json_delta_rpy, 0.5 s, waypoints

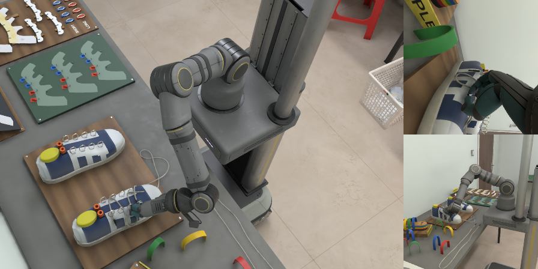R 461 176 876, 15 -62 -77, 96 -10 26, 1, tips 15 30 90, 15 50 92, 5 36 62. Base. Camera 720 670 2103, -37 -41 -83, -82 56 9

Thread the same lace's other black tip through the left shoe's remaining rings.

{"arm": {"position": {"x": 0.0, "y": 0.0, "z": -2.0}, "rotation": {"roll": 0.1, "pitch": 0.0, "yaw": 0.0}, "grip": 0.00, "thumb": {"thumb_x": 0.1, "thumb_y": 4.6, "thumb_z": 0.1}, "index": {"index_x": 1.5, "index_y": -8.5, "index_z": -0.8}, "middle": {"middle_x": 0.0, "middle_y": 0.3, "middle_z": -0.4}}, "base": {"forward": 0.0, "left": -0.1, "turn_left": 0.0}}
